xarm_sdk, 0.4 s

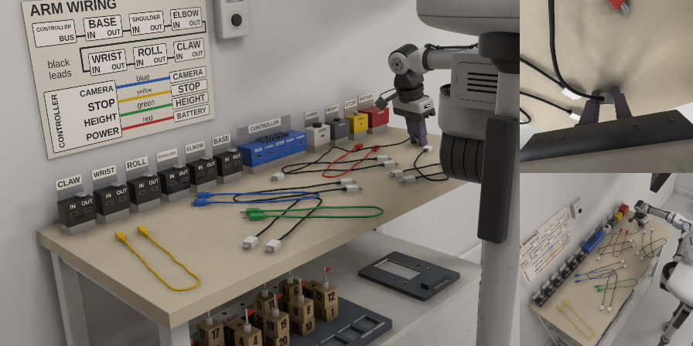R 643 -428 15, -6 -21 -98, 96 -27 0, 24. Base. Camera -255 920 460, 72 -63 -31, -67 -74 -6
arm.set_servo_cartesian([642.9, -428.2, 15.2, -179.9, 12.7, 74.3])
arm.set_gripper_position(186)
base.move(0.0, 0.0, 0.0)

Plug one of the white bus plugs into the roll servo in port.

arm.set_servo_cartesian([642.9, -427.2, 31.8, -179.9, 12.7, 74.6])
arm.set_gripper_position(185)
base.move(-0.1, -0.1, 0.0)
